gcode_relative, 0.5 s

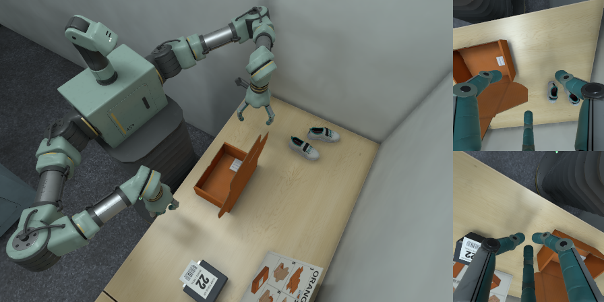R 381 -152 195, 0 0 -100, -13 99 0, 15, tips 0 -16 147, 13 8 147, -13 8 147. L 402 319 269, 0 -1 -100, -51 86 -1, 99, tips 0 58 147, 50 -28 146, -49 -29 147. Base. Camera 744 -183 1111, -34 32 -88, 74 67 -4

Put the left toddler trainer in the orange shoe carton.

T1 G91 G1 X0.6 Y0.1 Z-0.2 A0.0 B0.0 C0.0 S14.8
T2 G91 G1 X113.1 Y63.3 Z-11.7 A0.1 B-3.6 C0.0 S98.9
